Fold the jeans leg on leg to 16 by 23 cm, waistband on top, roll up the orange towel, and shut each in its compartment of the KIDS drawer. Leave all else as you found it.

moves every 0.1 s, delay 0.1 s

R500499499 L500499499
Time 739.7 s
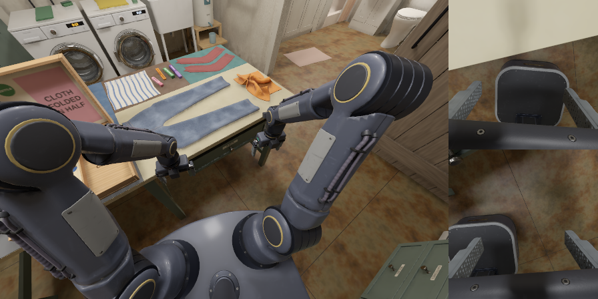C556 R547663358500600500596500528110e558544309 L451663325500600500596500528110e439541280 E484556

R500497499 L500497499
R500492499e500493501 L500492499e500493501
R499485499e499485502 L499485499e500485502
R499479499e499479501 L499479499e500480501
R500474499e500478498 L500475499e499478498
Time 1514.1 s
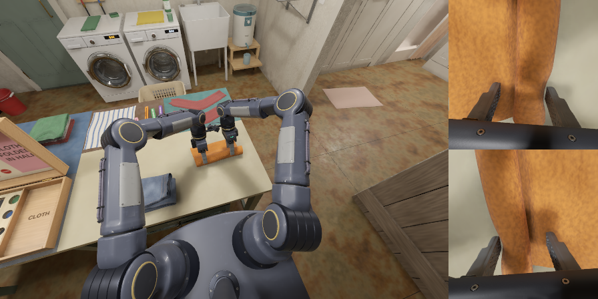C556 R507684374510593465474537589061e552589350 L473684362509594467526466410062e430592322 E484556

R498500502492500498500 L499501501492500498500
hold
hold
hold
hold
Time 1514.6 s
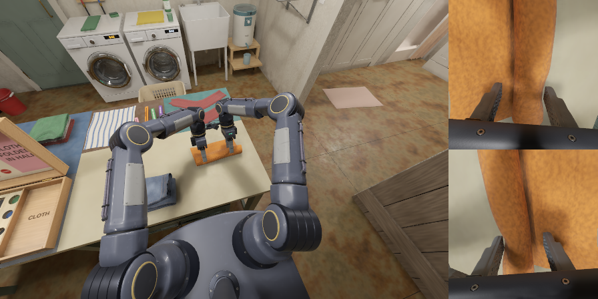C556 R506684375512589457475545586053e548594352 L473684362511591459525458413056e432597324 E484556

hold
R500500500493500498495 L499501500494500498493
R500500501488500496500 L499501501489500496500
R500500501491500497500 L499502501491500497500
R500501499496500499500
L500502498499500500503
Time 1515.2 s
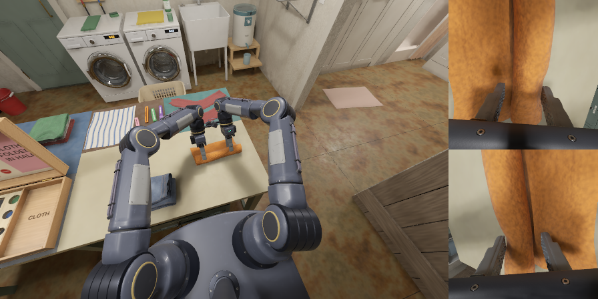C556 R506683376515584447477555580047e544599353 L473683363514586450524448418048e435604325 E484556

hold
hold
hold
hold
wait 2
R500501500495500498493 L499503500496500498490
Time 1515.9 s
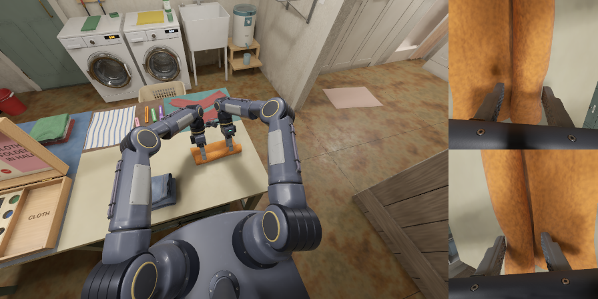C556 R506683376515583447477555580047e543600354 L472683364514585450524448418051e435604326 E484556

R500501502491500497500 L499503501493500498490
R500502502493500498500 L499503501495500498490
R500503500 L499504500498500499500
hold
L500502497499500500504
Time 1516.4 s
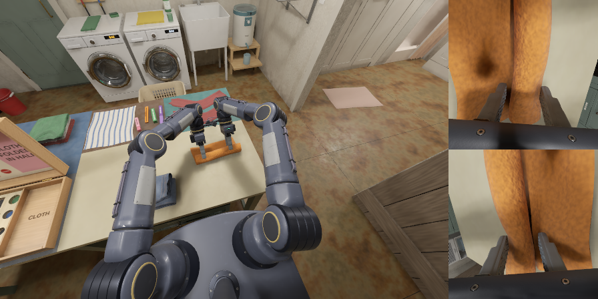C556 R506683377517578440478562575040e539605354 L472683364517582445523442422040e438610327 E484556

hold
hold
R499495498503500501503
R498489498505500501500e509487498
R497485499507500502500
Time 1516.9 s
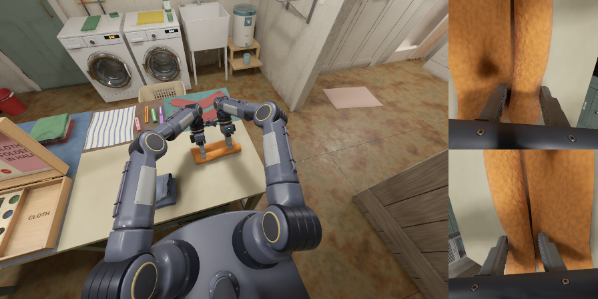C556 R506682377517579441478561576040e539604354 L472683364517581444523442422043e438610327 E484556

R498485500507500502500
R499490499
hold
R499499499
hold
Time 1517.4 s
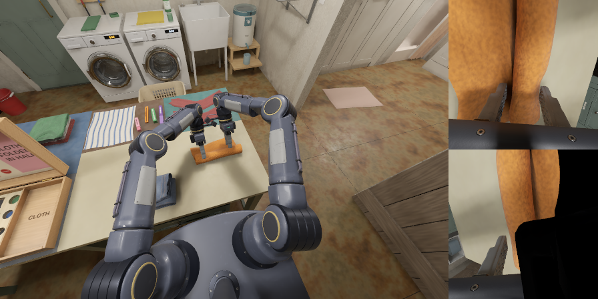C556 R505677377515584448477554581043e543597353 L472683364516581444523442422044e438610327 E484556

hold
hold
R500499499507499502540
R500498499514499504540
R500497499517500505540 L500503498
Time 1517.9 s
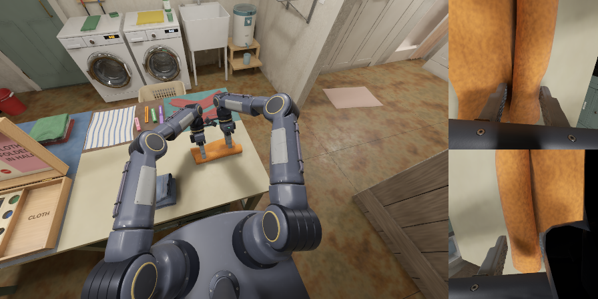C556 R505677377514588454475548584043e545595352 L472683364517581444523442422044e438610327 E484556

R500497499517500505540
R500497499516500505540
R499496499516500505540
R499496500516500505533
R500497500515500504500
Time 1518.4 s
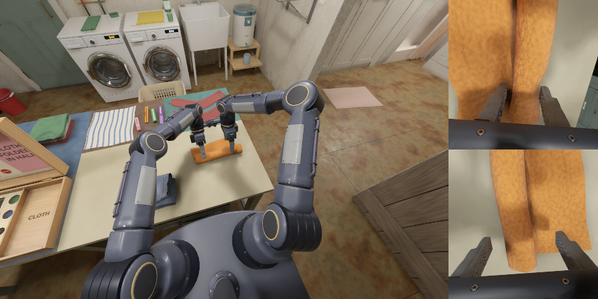C556 R505676377505598483472518594093e555580345 L472683364516581444523442422044e438610327 E484556

R500498499510500503500
hold
hold
hold
R499502500500500500491
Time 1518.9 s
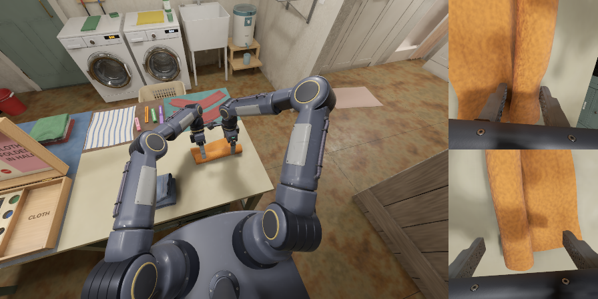C556 R505675377502600494472506596104e558574342 L472683364516581444523442422044e438610327 E484556

R499504500
R498507500501500500500
R498509500e500508504
R499511500502501500500
R499511501
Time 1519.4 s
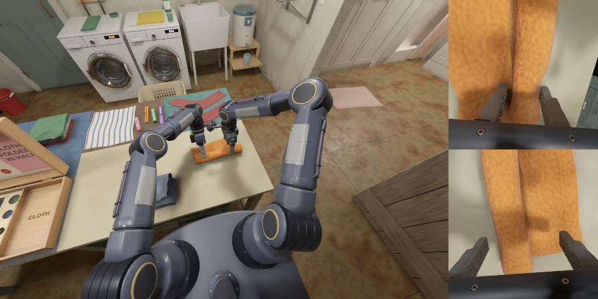C556 R504679377502600495472505596095e557576343 L472683364516581444523442422043e438610327 E484556

R499511500502500501500
R499511500
R499510500501500500500
R499510500
R500509499
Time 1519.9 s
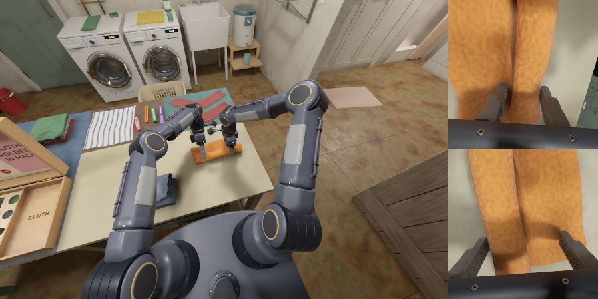C556 R504685378501600498472502596095e556579345 L472683364516581444523442422044e438610327 E484556

R500506499
R500503499
hold
hold
R500500500498500500493
R499499501497500499500
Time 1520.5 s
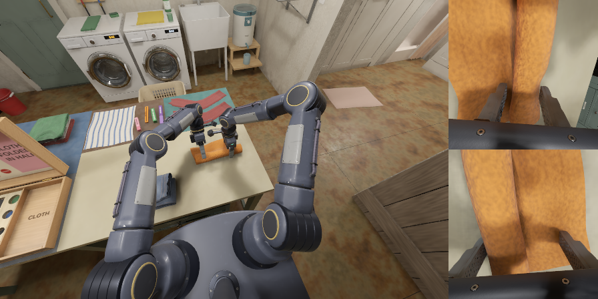C556 R504687378501600498472502596095e556580345 L472683364516581444523442422044e438610327 E484556

R499499501497500499500
R499500500498500500490
hold
R501500499500500500503
hold
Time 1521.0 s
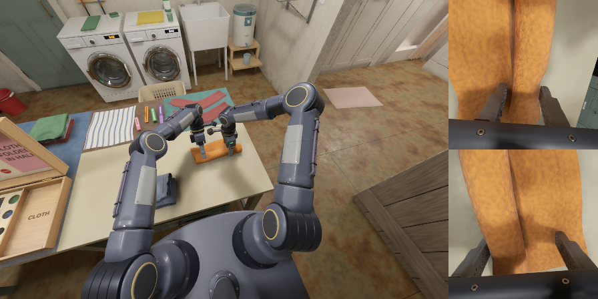C556 R504687379501600495472505596085e555582346 L472683364516581444523442422044e438610327 E484556

hold
hold
L499499499502500500500
L498494499504500501500
L498491499505500501500
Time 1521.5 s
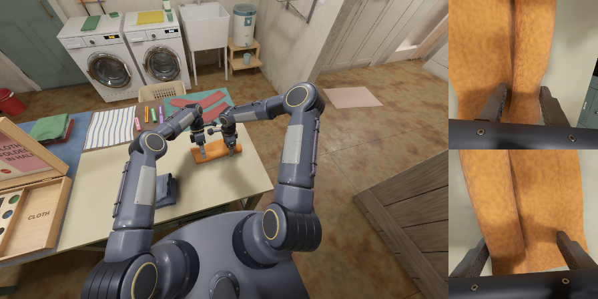C556 R504687379501600495472505596088e556581346 L472683364516582445523443421044e438609327 E484556

R500500498 L498489499505500501500
L498488498504500501500
L498489498504500501500
L499493499
hold
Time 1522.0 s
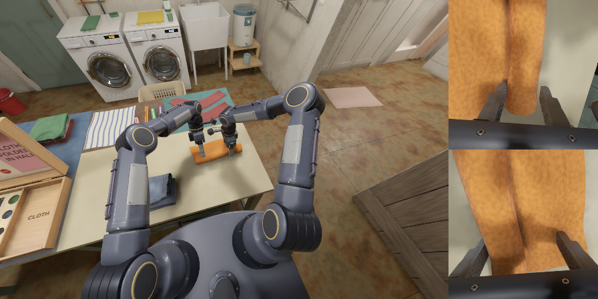C556 R504687379501600496472504596088e556581346 L471678364514586452524450417044e433600325 E484556

L500499499
hold
hold
hold
L499498499507500502540
L499497499513500504540
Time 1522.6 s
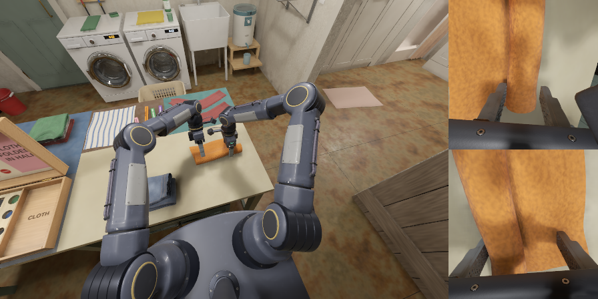C556 R504687379501600496472505596088e556581346 L471677364514587453524451416044e433599324 E484556

L500496498515501504540
L500497499515501504540
L500497500515500505540e493477490
L499496500515500505540
L499496499515500504535
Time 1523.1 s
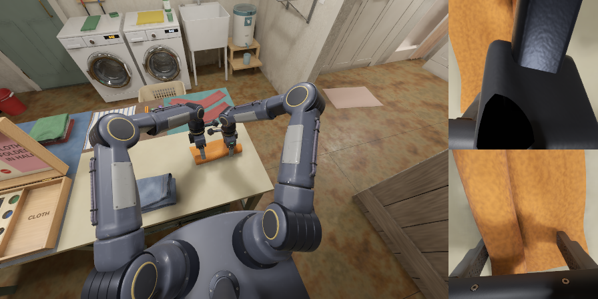C556 R504687379501600496472505596088e556581346 L471676364506598479527478406076e429585319 E484556

L500496499514500503500
L500497499508500502500
L500498499503500501500
hold
hold
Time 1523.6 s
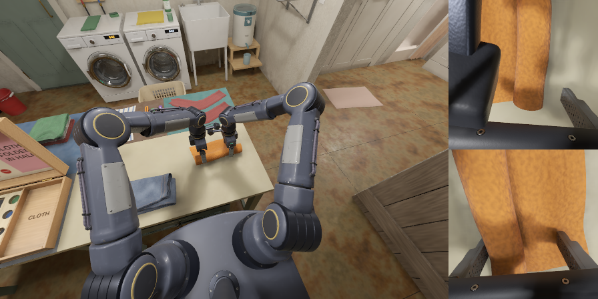C556 R504687379501600496472505596088e556581346 L471675364502600495527494404104e428576315 E484556

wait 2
L499502500500500500493
L499505500
L499509501501500501500
L499511501
L499511501502499500500
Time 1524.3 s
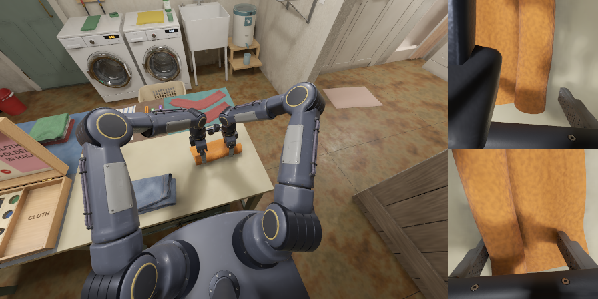C556 R504687379501600496472505596088e556581346 L471678365501600495527495404097e429577315 E484556

L499511501502499500500
L499512501
L499511500501500501500
L499511500
L500511499501500500500
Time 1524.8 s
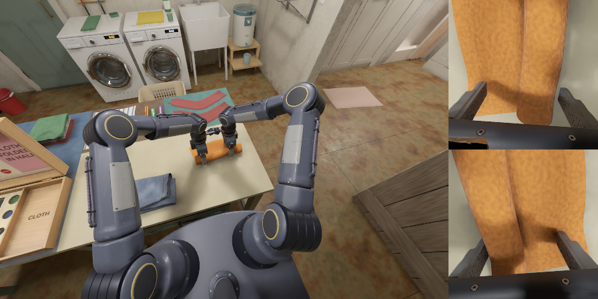C556 R504687379501600496472505596088e556581346 L470684366500600497528497404097e430580317 E484556

L500509499501500500500
L499506499
hold
hold
hold
L499500500498500499494
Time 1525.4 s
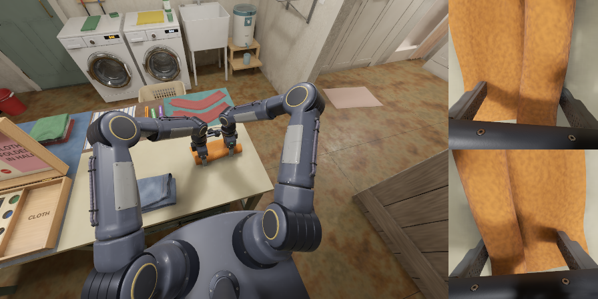C556 R504687379501600496472504596088e556581346 L471687366500600499528499404096e430582318 E484556

L499499501496501498500
hold
L500501499499500499490
L500501498499500500490
L500501498499500500504
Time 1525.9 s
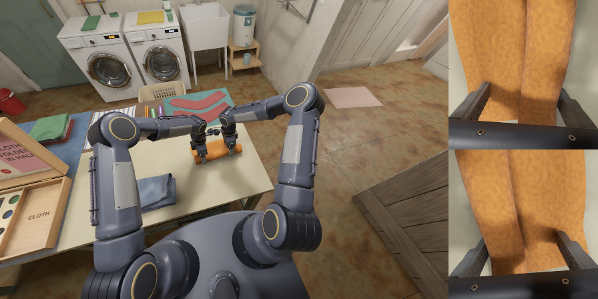C556 R504687379501600496472505596088e556581346 L470687367502600496528496404087e430583319 E484556

hold
hold
hold
hold
hold
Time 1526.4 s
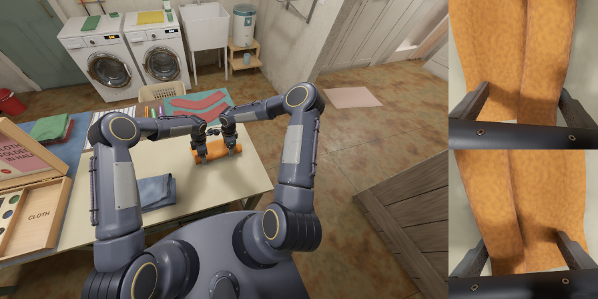C556 R504687379501600496472504596088e556581346 L470687367501600496528496404090e430583319 E484556

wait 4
R501500498 L501501497 B501501500
R503500496 L503501495 B504501500
R504500493 L504501493499500500497 B507502500
R506501491 L506501491499500500509 B509504500
R508500490 L508501488499500500490 B511505500
R509500488 L508501486 B513505500
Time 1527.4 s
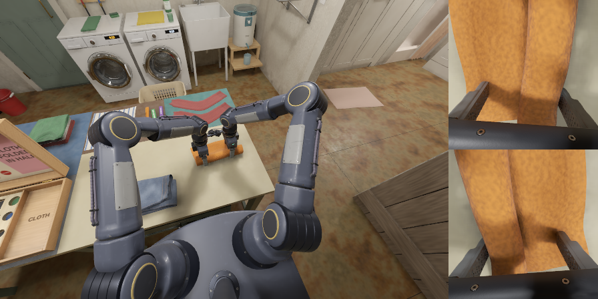C556 R505687377501600496472504596088e557580345 L472687365501600496528496404091e430582318 E484556

R509500487 L508501487499500499510 B514505500
R509500487 L509501487 B514505500
R508500489 L508501488 B512505500
R507500490 L507501488499501500510 B511504501
R506500491 L506501490 B509504501
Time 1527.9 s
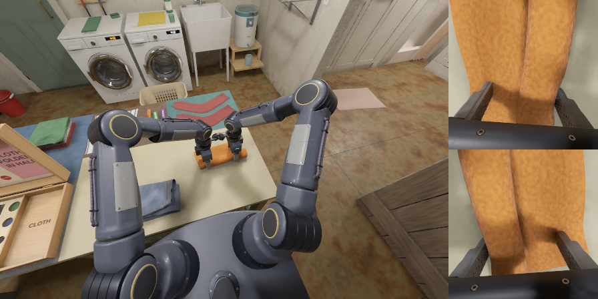C556 R510687371501600496472505596088e560577342 L477687359502600496528495404084e433579317 E484556

R504500494 L504501493 B507503500
R501500496
L500501496499500500497
L500501497499499500490
hold
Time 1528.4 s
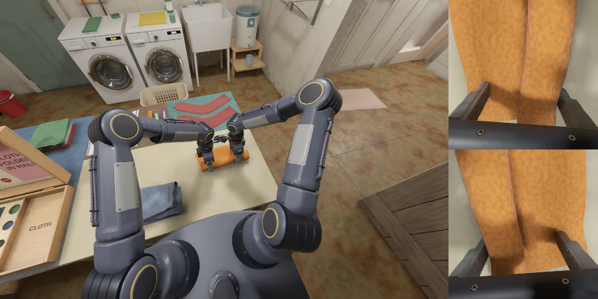C556 R512687368501600496472504596088e562575341 L479687356501600496527496404088e434578317 E484556

L500501498499500500509
hold
hold
hold
hold
hold
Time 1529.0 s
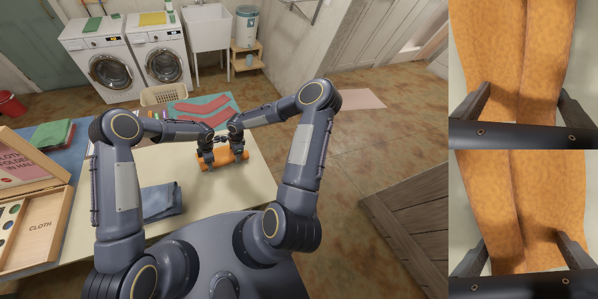C556 R512687368501600496472505596088e561575341 L479687356501600495528495404090e434578317 E484556

hold
R499497501495500498490 L499497501495500498490
R498496502490500497490 L498495502491500497490
R498497502492500497490 L498497502492500497490
R499498500496500499497
R499499498499500500504
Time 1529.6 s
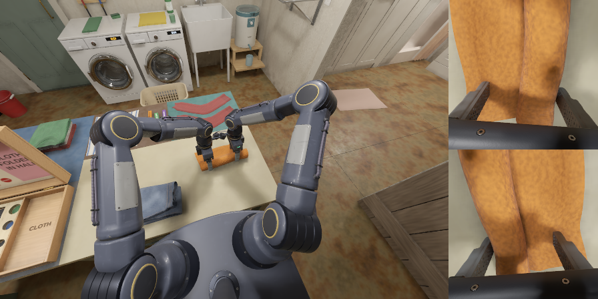C556 R512686369504599487473514595078e560578343 L478686357504599487528486405083e432582318 E484556

L500500497500500500503
L500500498
hold
hold
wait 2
R499498501494500498490 L499499502493500499491
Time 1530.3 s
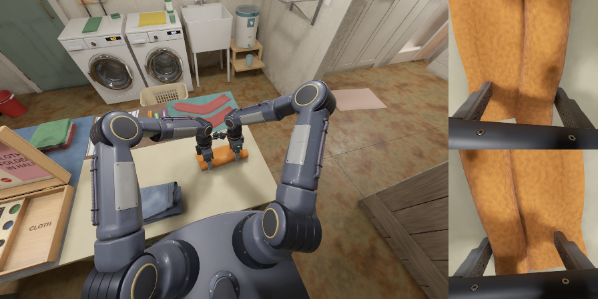C556 R512686369504599486473514595082e560578343 L478686357504599487528486405083e432582318 E484556

R499497503488500496490 L498497503488500497500
R498498503490500497490 L498498502490500497500
hold
R500501498499499500497
R500500498500500500503 L500501498499500500503
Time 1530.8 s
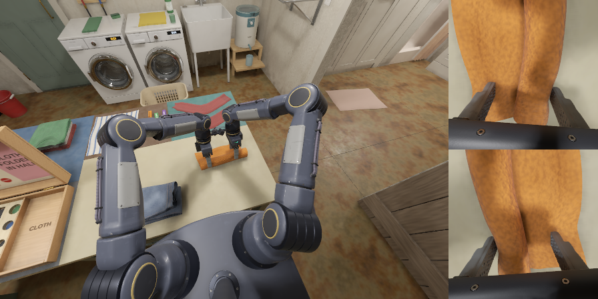C556 R512685370508597475473526593073e558582346 L478685358507597475527474407074e431587321 E484556

hold
R500501499499500500500
hold
hold
hold
